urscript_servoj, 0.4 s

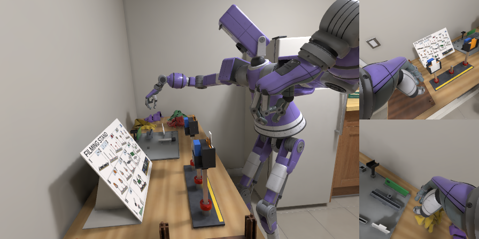R joints 42 80 -6 71 72 -66 8, 457 -641 1016, -5 2 -100, 90 -43 -6, 15, tips 15 32 124, 23 62 126, 6 62 125, -10 41 66. L joints 114 62 -59 49 104 -94 -34, 533 452 1160, -13 -22 -97, -86 51 0, 13, tips 15 -33 124, 24 -60 126, 6 -61 125, -10 -40 66. Torso joints 456. Base. Camera 914 756 1283, -42 -87 -25, -89 45 -6
servoj([0.7323, 1.3941, -0.0975, 1.2377, 1.2565, -1.1497, 0.1350]) # right
rq_move(216) # right
set_thumb([0.015, 0.032, 0.124]) # right
set_index([0.023, 0.062, 0.126]) # right
set_middle([0.006, 0.062, 0.125]) # right
set_ring([-0.010, 0.041, 0.066]) # right
servoj([1.9913, 1.0744, -1.0341, 0.8485, 1.8180, -1.6485, -0.5873]) # left
rq_move(221) # left
set_thumb([0.015, -0.033, 0.124]) # left
set_index([0.024, -0.060, 0.126]) # left
set_middle([0.006, -0.061, 0.125]) # left
set_ring([-0.010, -0.040, 0.066]) # left
set_torso([0.456])
set_base([0.000, 0.000, 0.0000])

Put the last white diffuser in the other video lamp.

servoj([0.2162, 1.3695, 0.3101, 1.4206, 1.2175, -1.0881, 0.2601]) # right
rq_move(207) # right
set_thumb([0.015, 0.030, 0.124]) # right
set_index([0.023, 0.064, 0.126]) # right
set_middle([0.006, 0.063, 0.125]) # right
set_ring([-0.010, 0.040, 0.065]) # right
servoj([1.9924, 1.0753, -1.0338, 0.8506, 1.8178, -1.6490, -0.5858]) # left
rq_move(222) # left
set_index([0.024, -0.061, 0.126]) # left
set_base([0.000, 0.000, -0.0001])
